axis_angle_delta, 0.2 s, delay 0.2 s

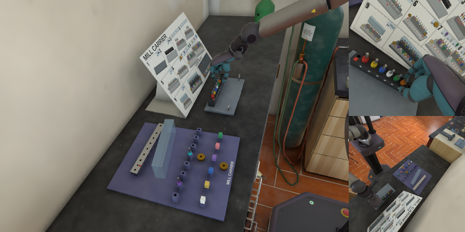R 590 -247 60, 1 2 -100, 100 4 2, 10, tips 15 28 124, 15 62 125, 6 44 66, -10 43 58, -21 42 53. Base. Camera 339 593 673, 38 -63 -68, -90 -41 -13

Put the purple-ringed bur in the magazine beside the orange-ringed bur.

position: 0.0 0.1 1.2; gripper: 1.2; thumb: 0.0 -0.1 0.0; index: 0.0 0.3 0.0; middle: 0.0 0.0 0.7; ring: 0.0 -0.3 0.5; little: -0.1 0.0 0.3
base: 0.0 0.0 0.0
